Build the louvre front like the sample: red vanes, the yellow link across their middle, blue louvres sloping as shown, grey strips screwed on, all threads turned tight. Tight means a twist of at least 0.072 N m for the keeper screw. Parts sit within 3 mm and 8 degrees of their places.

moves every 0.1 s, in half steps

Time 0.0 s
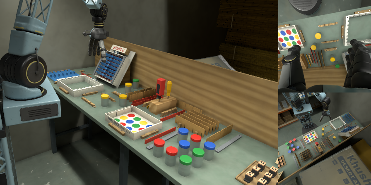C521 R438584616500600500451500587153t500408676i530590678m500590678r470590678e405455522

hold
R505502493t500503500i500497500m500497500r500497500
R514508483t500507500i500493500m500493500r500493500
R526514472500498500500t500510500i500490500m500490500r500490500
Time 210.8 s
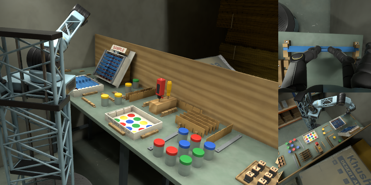C521 R316655724467593482436492577020t500477676i530624657m500520678r470622660e398526661

Rt500508497i500493506m500487495r500493505
Ri500492506r500492507
Rt500508498i500492506m500488496r500492506
Ri500492506m500487496r500495503
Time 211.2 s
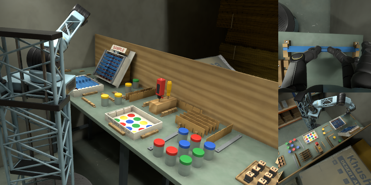C521 R316656724467593482436493577017t500478675i530615664m500518678r470612667e398526661

Rt500508497i500492505r500496503
Ri500492505r500495503
R500498500t500509497i500492505m500486495r500495503
R500486500i500492505r500498501
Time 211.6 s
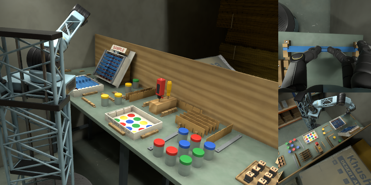C521 R316655724467593482436492577017t500478675i530606671m500518678r470606671e398526661

R500470500i500492504r500497502
R500448500i500493504r500497502
R504432496
R520424480i500496502r500499500
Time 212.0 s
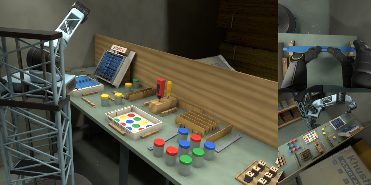C521 R316646724467593482436492577017t500478675i530598675m500518678r470603673e398520658

R541428460
R559454442
R570482429r500497501e562454454
R575500425e566462454
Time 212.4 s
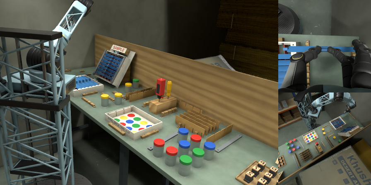C521 R327636713467593482436492577017t500478675i530595677m500518678r470602673e408507647

R577500423r500495502e560462452
R575500423r500495502e554462451
R573500425e552464449
R575500425e549466447
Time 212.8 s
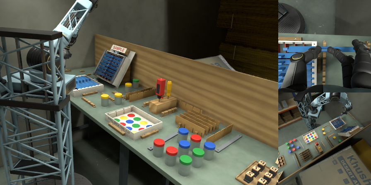C521 R343636697467593482436492577017t500478675i530595677m500518678r470596676e420498636

R575500423496500500500e547468445
R575500423
R575500425
R575500425
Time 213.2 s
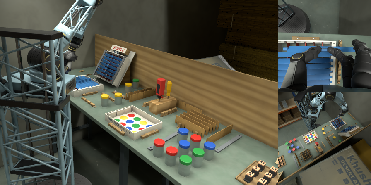C521 R359636680466592482437492577017t500478675i530595677m500518678r470595676e430491624

R572502427
R559514440
R543526460498500500500
R522532480
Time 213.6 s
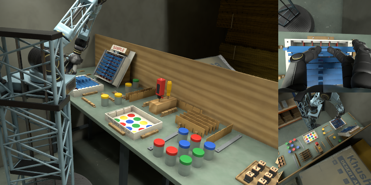C521 R372638668466592481437492577017t500478675i530595677m500518678r470595676e437488615

R505528493
R498516500
hold
hold
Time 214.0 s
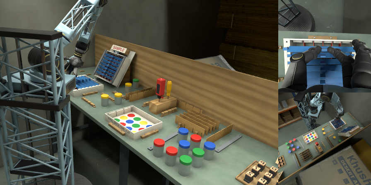C521 R372642667466592481437493577017t500478675i530595677m500518678r470595676e438490617

hold
hold
R502502498504500504500
R504506498507500507500
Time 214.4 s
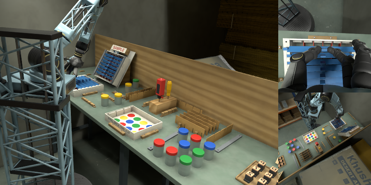C521 R372642667465592482437491577017t500478675i530595677m500518678r470595676e438490616

R504512498507500505500
R502514500
R500510498
R502506496
